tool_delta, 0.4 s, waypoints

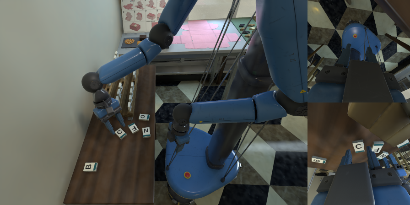R -190 596 414, 24 94 -24, 72 0 70, 44. L 64 685 373, -7 100 2, -40 -4 92, 44. Base. Camera 1489, -4 73 68, 100 5 0

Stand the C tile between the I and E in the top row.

R508500523500500501500 L500500500 B500500500
